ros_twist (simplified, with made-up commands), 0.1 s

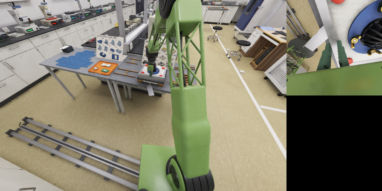R 812 195 108, 1 -3 -100, 98 -21 2, 18. Base. Head 5 49. Camera 18 202 704, 66 6 -75, 9 -100 0

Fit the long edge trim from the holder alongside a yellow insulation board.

twist: {linear: {x: 0.007, y: 0.010, z: -0.025}, angular: {x: 0.00, y: 0.00, z: 0.00}}
gripper: {position: 0.008}
cmd_vel: {linear: {x: 0.000, y: 0.000}, angular: {z: 0.00}}
head: {pan: 0.00, tilt: 0.00}
